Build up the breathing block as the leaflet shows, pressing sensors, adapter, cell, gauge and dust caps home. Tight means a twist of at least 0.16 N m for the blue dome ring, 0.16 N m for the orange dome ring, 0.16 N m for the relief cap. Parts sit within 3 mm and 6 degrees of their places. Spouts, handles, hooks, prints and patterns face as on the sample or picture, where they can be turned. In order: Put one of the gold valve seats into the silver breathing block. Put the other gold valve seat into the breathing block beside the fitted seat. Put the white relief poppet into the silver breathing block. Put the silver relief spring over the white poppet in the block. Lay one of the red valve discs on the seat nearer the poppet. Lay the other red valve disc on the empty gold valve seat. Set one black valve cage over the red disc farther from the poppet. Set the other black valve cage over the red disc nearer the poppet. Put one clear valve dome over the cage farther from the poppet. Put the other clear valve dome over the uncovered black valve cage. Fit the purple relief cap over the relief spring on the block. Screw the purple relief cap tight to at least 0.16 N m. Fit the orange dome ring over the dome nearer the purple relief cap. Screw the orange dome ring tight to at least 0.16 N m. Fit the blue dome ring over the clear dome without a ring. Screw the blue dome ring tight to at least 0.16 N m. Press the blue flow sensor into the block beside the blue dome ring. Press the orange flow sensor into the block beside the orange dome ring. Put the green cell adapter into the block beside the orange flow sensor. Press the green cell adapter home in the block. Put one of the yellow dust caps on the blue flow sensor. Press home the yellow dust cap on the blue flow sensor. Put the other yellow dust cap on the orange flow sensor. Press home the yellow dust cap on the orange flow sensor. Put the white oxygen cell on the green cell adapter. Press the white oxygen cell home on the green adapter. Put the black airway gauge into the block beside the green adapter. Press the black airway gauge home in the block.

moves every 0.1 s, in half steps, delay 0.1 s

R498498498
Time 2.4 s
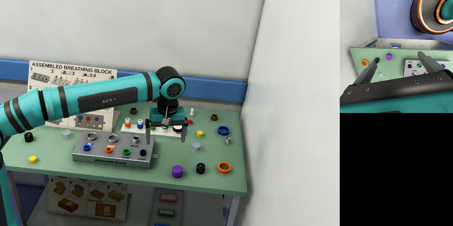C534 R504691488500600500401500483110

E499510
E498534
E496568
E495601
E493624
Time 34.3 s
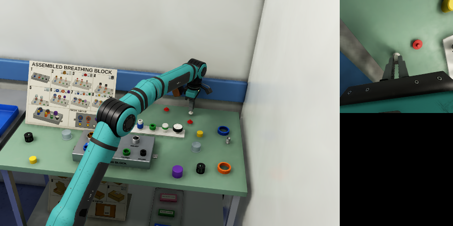C534 R536747623499600500464500407011

R416446406500520500500
R410454399500520500500
R407460397500520500500
R406464395500520500500
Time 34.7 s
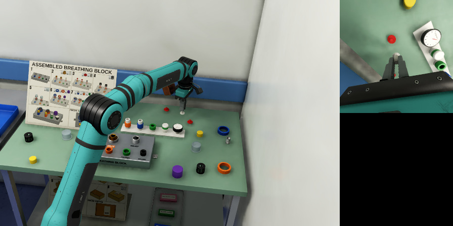C534 R523739609500600500455500411011

R406468394500522500500
R404472395500522500500
R404474395500522500500
R405476394500522500500
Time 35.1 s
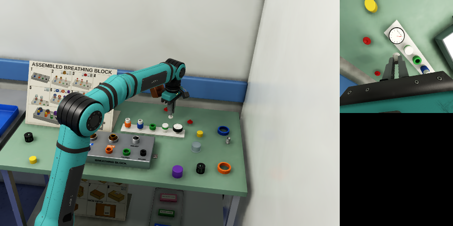C534 R508734592500600501444500417011

R404476393500522500500
R406480393498522501500
R403482393498520501500
R403486393498520501500
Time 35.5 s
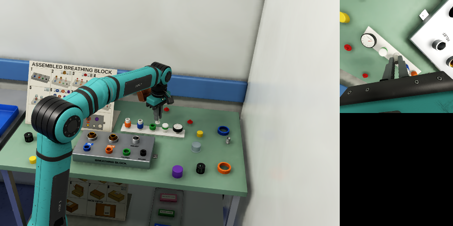C534 R493731576500600500435501424011

R404490395500520500500
R411496402500520500500
R423502413500518500500
R443508435500514500500
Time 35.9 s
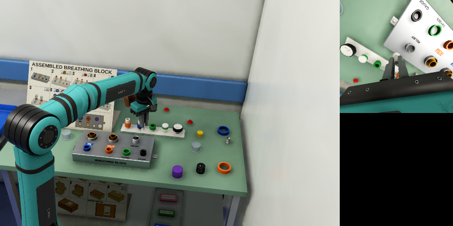C534 R479730560501600500427501432011

R462512455
R478510476
R489504488499502502500
hold
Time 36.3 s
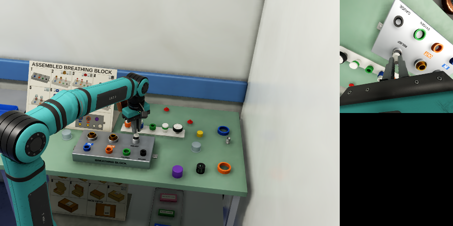C534 R473732553501600500424501436011

hold
hold
R498504499
R498510499
R500516497
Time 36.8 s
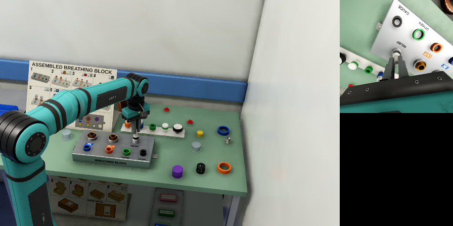C534 R472732553500600500423500436011

R500518497
R500520497
R498522499
R498522499
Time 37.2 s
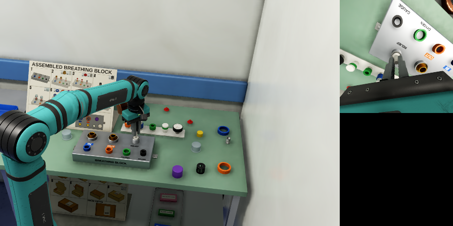C534 R472735553500600500423500436011

R498522499
R498516499
R498510499
hold
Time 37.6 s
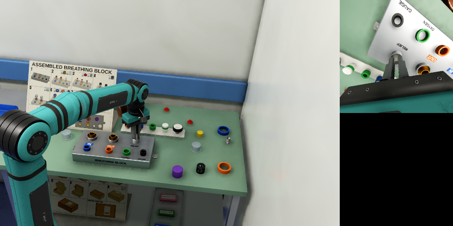C534 R472739553500600500423500436011

hold
hold
R498498496501500498513
hold
hold
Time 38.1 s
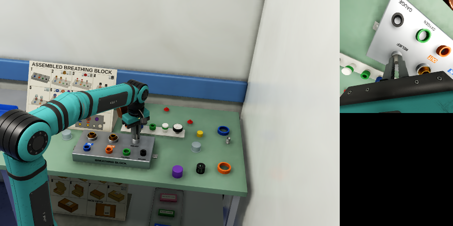C534 R472740553500600500423500436019

R498498499500500500500
hold
hold
hold
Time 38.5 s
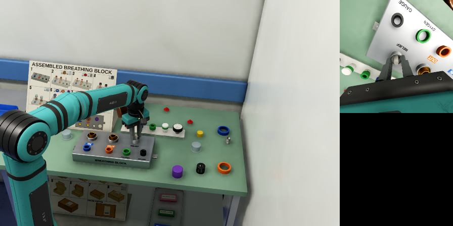C534 R472740553500600500423500436024

hold
R498480499
R500462497
R504442498
R513438500
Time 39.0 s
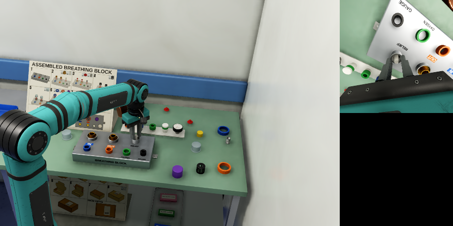C534 R472738553500600500423500436024

R545452506500504500500
R582474514500506500512
R617494519500508500500
R636504523500510500500
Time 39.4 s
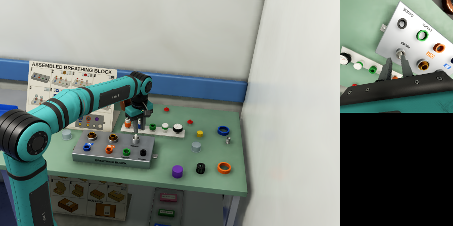C534 R478730554500600500422500437032

R645508523500510500500
R648510524500512500500
R649512524501510498500
R650514525501510498500
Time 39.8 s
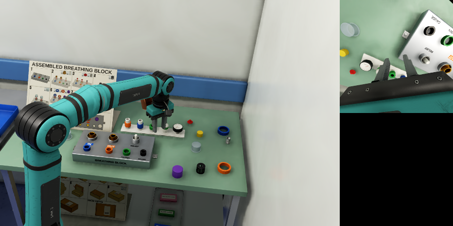C534 R500732558499600500419499441036

R650514527501510498500
R650516525501510498500
R649518524499510497500
R649518524499512497500
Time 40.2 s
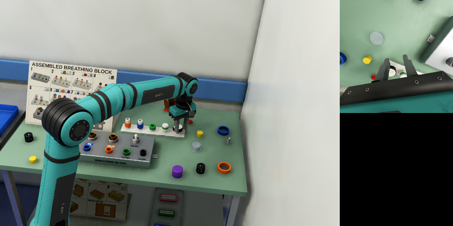C534 R524734562499600500416499446036

R648520524499512497500
R648520526500512500500
R647524525500510500500
R646526526501510498500
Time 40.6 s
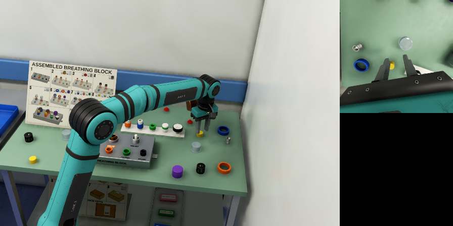C534 R548738566500600500413500452036

R635530523501508498500
R620530520501508498500
R591530514501506498500
R560526509
